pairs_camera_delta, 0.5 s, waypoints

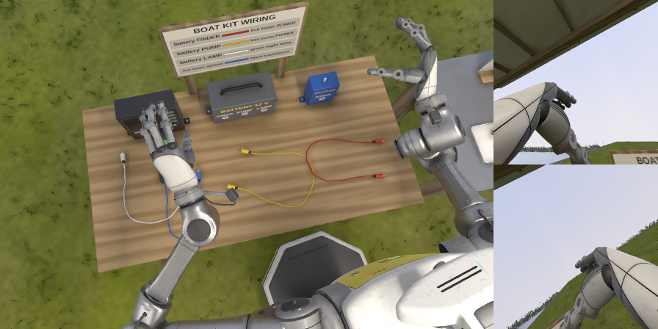R 323 -269 827, -83 -51 22, 48 -86 -16, 104, tips 9 -10 133, 25 112 135, 7 113 135, -11 113 131. L -159 -91 790, -15 -85 51, 42 41 81, 104, tips 9 10 133, 25 -112 135, 6 -113 135, -11 -113 131. Base. Camera 1257, 0 -26 -97

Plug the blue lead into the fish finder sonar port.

R: position x=+0 y=+0 z=+0 rotation rx=+0.1 ry=-0.1 rz=+0.0 | L: position x=-43 y=+58 z=+195 rotation rx=-10.7 ry=+45.8 rz=-31.0 thumb thumb_x=+0 thumb_y=+0 thumb_z=+0 index index_x=+0 index_y=+0 index_z=+0 middle middle_x=+0 middle_y=+0 middle_z=+0 ring ring_x=+0 ring_y=+0 ring_z=+0
